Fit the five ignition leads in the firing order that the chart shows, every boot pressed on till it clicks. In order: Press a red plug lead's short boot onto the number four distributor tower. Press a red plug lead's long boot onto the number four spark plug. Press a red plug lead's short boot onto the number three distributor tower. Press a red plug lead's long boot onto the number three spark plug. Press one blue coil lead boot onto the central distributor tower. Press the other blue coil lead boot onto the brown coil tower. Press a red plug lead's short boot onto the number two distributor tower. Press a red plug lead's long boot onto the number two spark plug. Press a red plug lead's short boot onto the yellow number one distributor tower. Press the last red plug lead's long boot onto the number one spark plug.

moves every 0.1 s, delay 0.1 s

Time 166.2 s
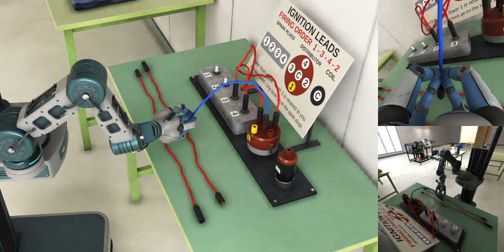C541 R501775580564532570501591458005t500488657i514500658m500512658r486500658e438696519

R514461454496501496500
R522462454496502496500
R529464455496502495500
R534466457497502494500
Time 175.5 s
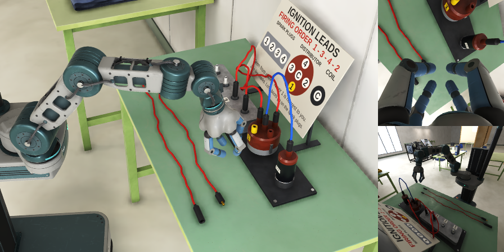C541 R529750521526596509565490424036t500472657i528500658m500527657r473500658e441685517

R488543512492478516500
R488553512495477510500
R490554507497482505500e507516505
R495549505498490501500
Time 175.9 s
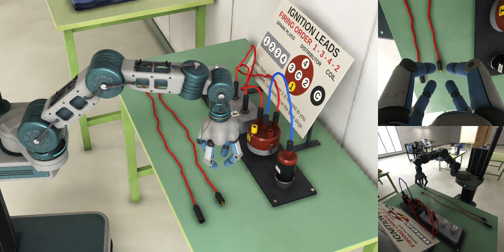C541 R523768525501600500587499451036t500472657i528500658m500527657r473500658e451692524

R497537503499496500500
R499525502500498500500
R500513500
hold
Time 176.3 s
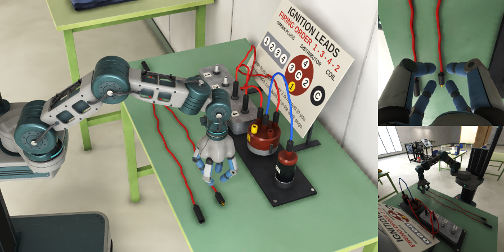C541 R522785526500600499592500460036t500472657i528500658m500527657r473500658e453697525

R499500500
hold
R500501500
R500510499501499500500
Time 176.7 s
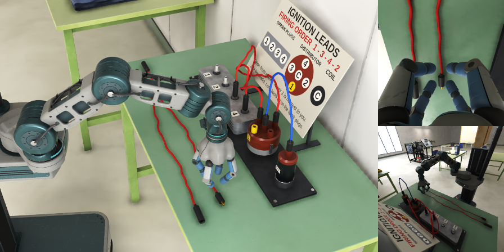C541 R521786526500600499592500460036t500472657i528500658m500527657r473500658e453698524

R501519499501497500500
R501522499
R500519500
R500514500
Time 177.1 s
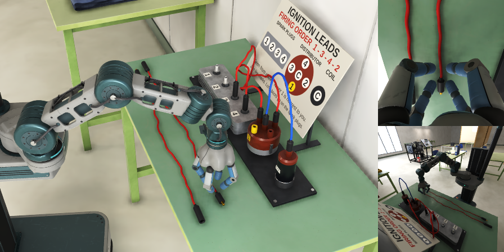C541 R522793526500600500593500462036t500473657i528500658m500527657r473500658e455700524

R500510500
hold
hold
hold
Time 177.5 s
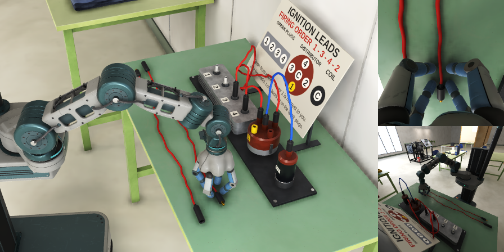C541 R522797526500600500593500462036t500472657i528500657m500527657r473500658e456702524

Rt500505500i495500500m500495500r505500500
hold
Rt500505500i495500500m500495500r505500500
Rt500505500i495500500m500495500r505500500
